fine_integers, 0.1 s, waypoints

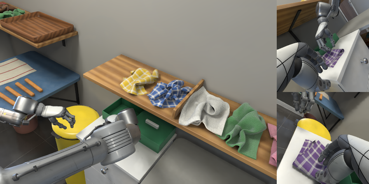R 716 -2 789, 1 3 -100, 22 97 3, 23, tips 15 32 134, 25 70 135, 7 71 136, -11 43 71. L 583 185 803, 34 -30 -89, -66 60 -46, 26, tips 15 -30 134, 25 -72 135, 7 -72 135, -11 -43 71. Base. Camera 211 -571 1637, 62 51 -60, 67 -74 7
71649,-247,78920,3535,31175,464,2263,1545,3177,13425,2533,7028,13499,674,7092,13563,-1072,4344,7115,58289,18450,80291,-11672,26326,-6348,2596,1514,-2977,13410,2536,-7188,13540,676,-7200,13502,-1082,-4298,7095,0,0,0

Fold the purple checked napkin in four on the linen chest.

71936,467,76451,3463,31179,427,2365,1487,3081,13441,2537,7032,13496,671,7104,13579,-1071,4344,7126,58280,18474,80327,-11630,26244,-6509,2590,1467,-2893,13397,2550,-7191,13519,677,-7237,13523,-1084,-4333,7051,13,-1,-1
